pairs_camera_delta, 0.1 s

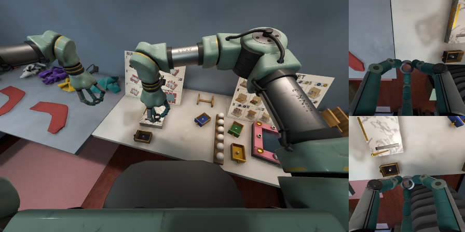R -77 -2 508, 0 64 77, 65 58 -49, 27, tips 0 -20 146, 19 11 146, -18 11 146. L -386 -80 574, -1 64 77, 96 -20 18, 27, tips 0 21 146, 19 -11 146, -19 -11 146. Base. Head 0 50. Camera 1379, 0 -64 -77

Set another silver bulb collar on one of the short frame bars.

R: position x=-2 y=+0 z=-1 grip=-15 thumb thumb_x=+0 thumb_y=+7 thumb_z=-3 index index_x=-7 index_y=-4 index_z=-3 middle middle_x=+8 middle_y=-5 middle_z=-3 | L: position x=-1 y=+1 z=+0 grip=-15 thumb thumb_x=+0 thumb_y=-6 thumb_z=-2 index index_x=-8 index_y=+4 index_z=-4 middle middle_x=+9 middle_y=+4 middle_z=-4 | base forward=+0 left=-4 turn_left=-0.4 | head pan=-0.2 tilt=+0.0
